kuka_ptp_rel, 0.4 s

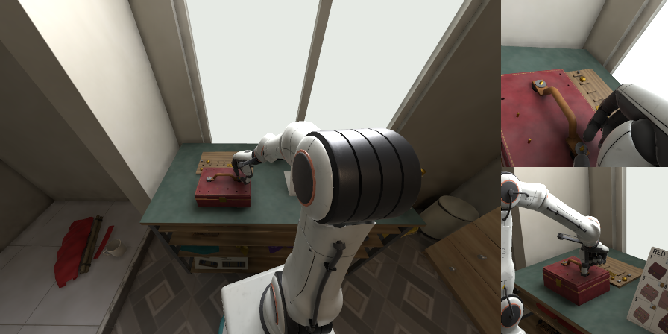R joints 12 3 124 42 35 -73, 582 8 110, -1 14 -99, 96 26 3, 12, tips 24 43 154, 25 89 157, 9 63 97, -14 59 86, -30 57 77. Torso joints 496. Base. Camera 21 131 709, 70 -22 -68, -30 -95 0

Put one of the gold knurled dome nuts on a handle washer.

PTP_REL {A1 -4.93, A2 0.96, A3 -6.41, A4 -13.34, A5 -2.10, A6 21.36}
GRIP(12.4)
SET_thumb({thumb_x 0.0, thumb_y 3.1, thumb_z -0.1})
SET_index({index_x -0.3, index_y -1.6, index_z 0.1})
SET_middle({middle_x 0.0, middle_y -1.1, middle_z 5.3})
SET_ring({ring_x 0.1, ring_y -2.0, ring_z 4.0})
SET_little({little_x -0.5, little_y 0.1, little_z 2.5})
